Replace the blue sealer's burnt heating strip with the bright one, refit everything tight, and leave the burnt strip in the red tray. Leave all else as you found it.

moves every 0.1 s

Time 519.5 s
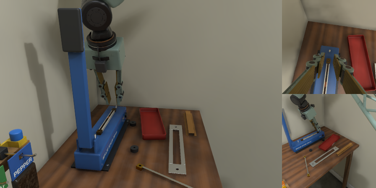C519 R477570447505591542599500487030e555413384

R500505500
R500509500
R500511500
R500511500
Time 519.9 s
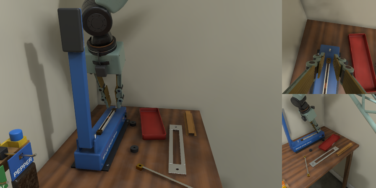C519 R477575447506591542599500487030e554416385

R500510500
R500507500
R499504500
hold
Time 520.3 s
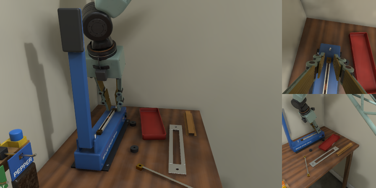C519 R477577447505591542599500487030e552418385

R500500500
R501500500500500500478
R500500500
hold
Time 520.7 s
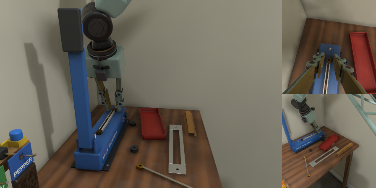C519 R477577447505591542599500487030e552417385

hold
hold
hold
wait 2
R500499500
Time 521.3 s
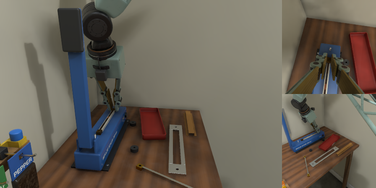C519 R477577447506591542599500487014e552418385

R500497500
R500494500
R500492500
R502491501
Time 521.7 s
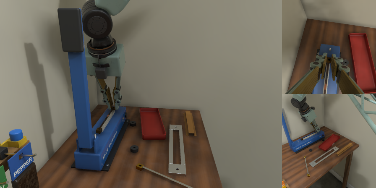C519 R477575447505591542599500487014e553416385

R504491503500499500500
R511492508499498500500
R518494512499498500500
R526497518499497500500
